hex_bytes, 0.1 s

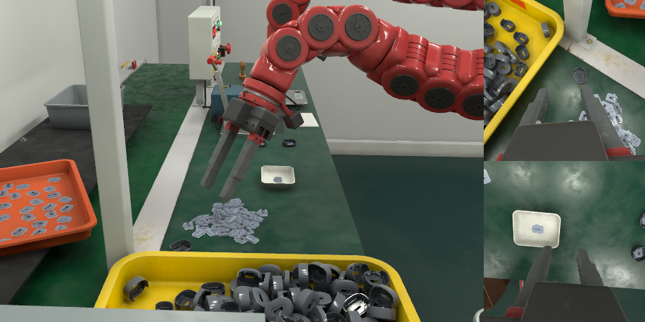R 84 337 1012, 0 100 0, 4 0 100, 33. L -36 335 695, -43 83 -35, -61 1 79, 42. Camera 450, 0 39 92, 100 -1 0

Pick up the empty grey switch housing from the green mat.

7F57E081D8008007FF9757D88548308328407CB799
